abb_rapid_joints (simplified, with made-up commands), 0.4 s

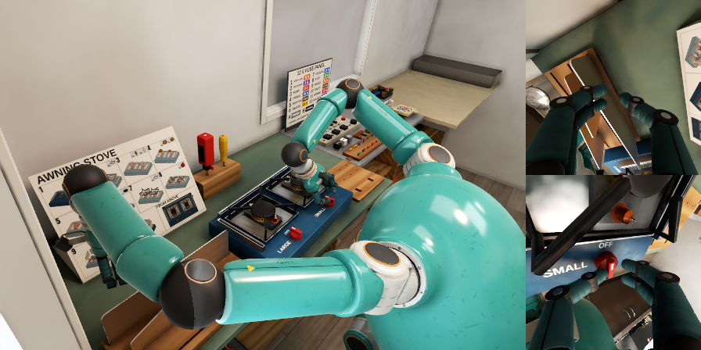R joints 137 52 -100 118 -57 102 -6, 336 -171 99, -33 -54 -78, 17 -84 51, 19, tips 0 -17 143, 12 19 147, -12 19 146. L joints 122 86 -84 72 -75 99 -21, 559 444 153, -6 -2 -100, 82 -57 -4, 16, tips 0 17 145, 12 -16 146, -12 -16 147. Torso joints 347. Base. Camera 47 699 752, 44 -71 -55, -83 -56 5
T_ROB_R: MoveAbsJ [136.8,51.6,-100.3,118.0,-56.9,102.2,-6.1], v10, fine, tool0;
T_ROB_R: g_MoveTo 18.7;
T_ROB_R: Set_thumb [0.0,-16.6,142.6];
T_ROB_R: Set_index [11.5,19.4,146.8];
T_ROB_R: Set_middle [-11.5,19.0,146.1];
T_ROB_L: MoveAbsJ [122.1,86.0,-84.3,71.5,-74.8,98.9,-21.4], v10, fine, tool0;
T_ROB_L: g_MoveTo 16.0;
T_ROB_L: Set_thumb [0.0,17.0,145.3];
T_ROB_L: Set_index [11.5,-16.1,146.3];
T_ROB_L: Set_middle [-11.5,-16.2,146.9];
Set_torso [347.2];
Set_base [0.0,0.0,0.0];

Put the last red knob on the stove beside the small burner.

T_ROB_R: MoveAbsJ [136.9,51.6,-100.3,118.0,-56.9,102.2,-6.1], v10, fine, tool0;
T_ROB_R: g_MoveTo 42.2;
T_ROB_R: Set_thumb [0.0,-40.5,148.4];
T_ROB_R: Set_index [11.5,19.3,146.9];
T_ROB_R: Set_middle [-11.5,19.6,146.1];
T_ROB_L: MoveAbsJ [122.2,86.0,-84.3,71.4,-74.8,98.9,-21.4], v10, fine, tool0;
T_ROB_L: g_MoveTo 16.2;
T_ROB_L: Set_thumb [0.0,16.4,145.6];
T_ROB_L: Set_index [11.5,-15.6,146.4];
T_ROB_L: Set_middle [-11.5,-16.1,146.9];
Set_base [0.0,0.1,0.0];
